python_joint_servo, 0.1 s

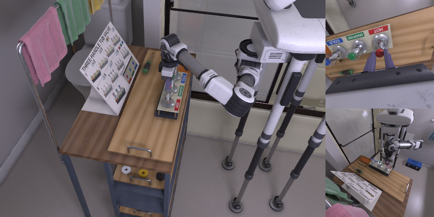R joints -74 103 69 121 68 101 142, 614 73 184, 0 0 -100, 22 98 0, 23. Torso joints 596. Camera 663 1103 1096, -2 -69 -72, -100 1 2
arm.servo_j([-1.291, 1.792, 1.208, 2.104, 1.186, 1.759, 2.473])
arm.gripper.move(0.023)
torso.move(0.596)

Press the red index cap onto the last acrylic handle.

arm.servo_j([-1.301, 1.781, 1.222, 2.110, 1.205, 1.756, 2.483])
arm.gripper.move(0.000)
